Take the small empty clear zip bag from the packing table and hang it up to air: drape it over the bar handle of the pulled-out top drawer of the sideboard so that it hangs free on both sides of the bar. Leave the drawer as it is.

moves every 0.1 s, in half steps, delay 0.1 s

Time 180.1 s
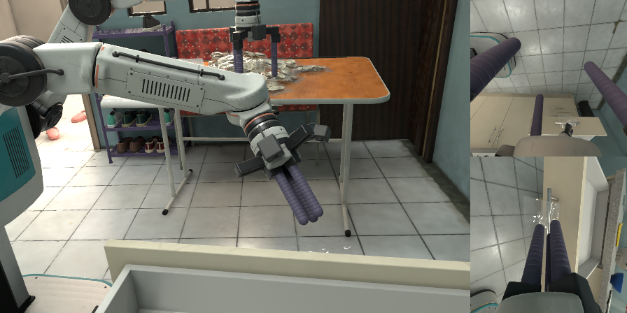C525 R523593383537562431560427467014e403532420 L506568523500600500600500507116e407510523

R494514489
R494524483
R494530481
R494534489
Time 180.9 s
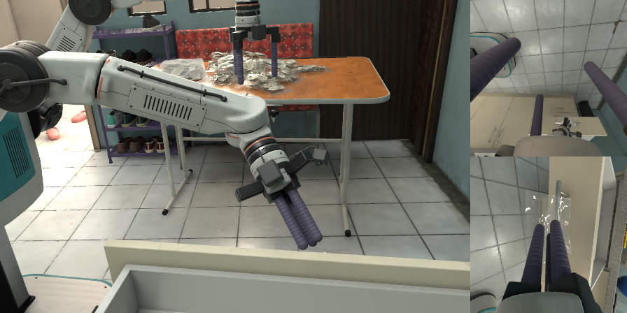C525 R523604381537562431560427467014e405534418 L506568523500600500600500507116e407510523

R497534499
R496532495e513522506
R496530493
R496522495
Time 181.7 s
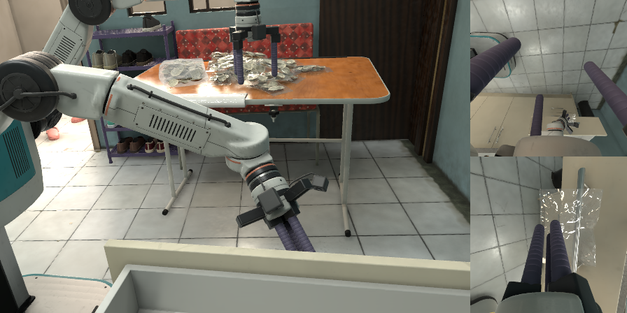C525 R522616380537562431560427467014e407539419 L506568523500600500600500507116e407510523

R496504495
R495512487
R495520479
R493524473
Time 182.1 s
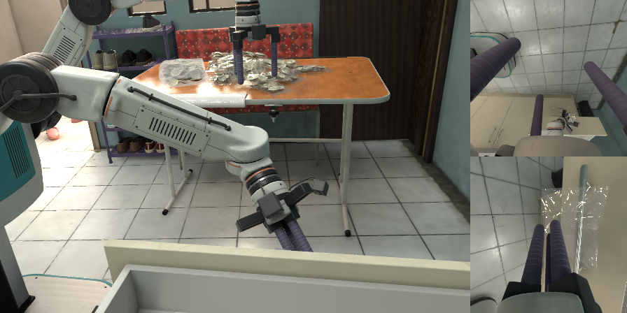C525 R522618378537562431560427467014e407539418 L506568523500600500600500507116e407510523

R489522468
R490516465
R492508469
R492506477
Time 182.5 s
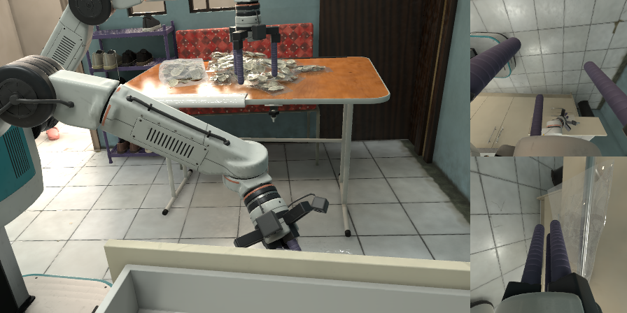C525 R521623371537562431560427467014e408540414 L506568523500600500600500507116e407510523

R496502493
R499500509
R504500530
R507500544
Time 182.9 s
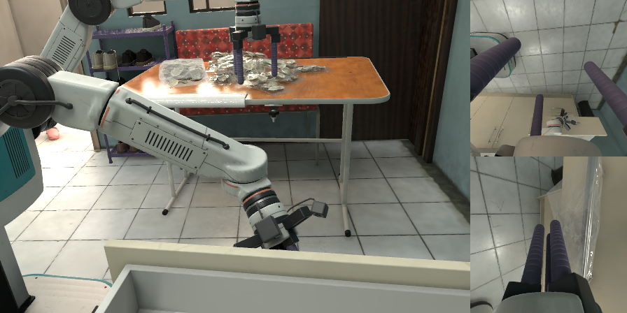C525 R521624372537562431560427467014e408540415 L506567523500600500600500507116e407510523

R509500552
R510498556
R511490564
R512480572500500500526e510528524
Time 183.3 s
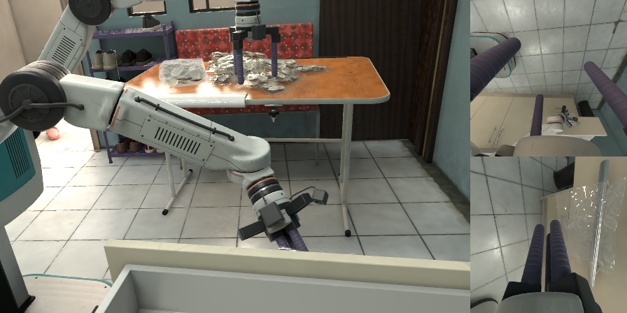C525 R523624383537562431560427467014e409543419 L506568523500600500600500507116e407510523

R513462576e509526514
R515448575499500498540e509524514
R514432573499500498540e508524518
R511426568500500500540e508526525
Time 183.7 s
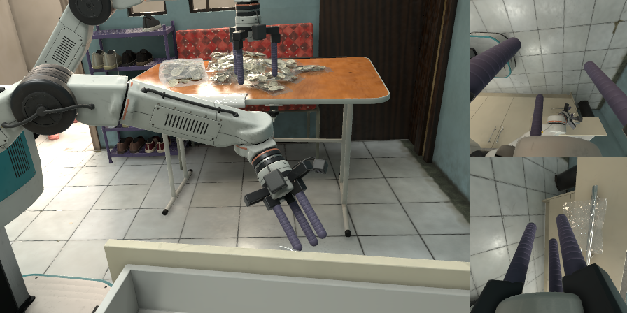C525 R527615400537562431560427467055e410546424 L506567523500600500600500507116e407510523

R508436554500500500540
R507454538500500500540 L497498499
R502476518500500500518
hold
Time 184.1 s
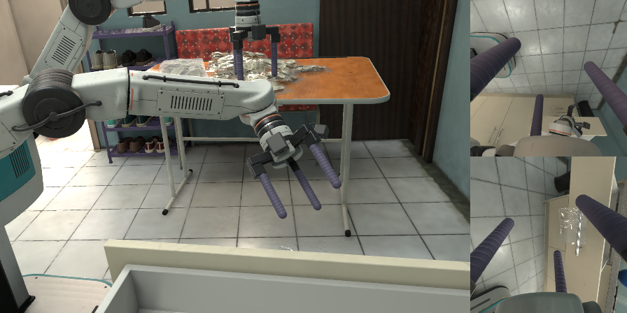C525 R529602411537562431560427467116e411550430 L506568523500600500600500507116e407510523

hold
hold
hold
hold
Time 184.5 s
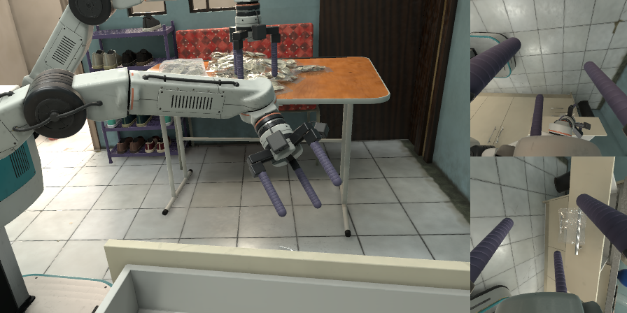C525 R529602411537562431560427467116e411550430 L506568523500600500600500507116e407510523

hold
hold
hold
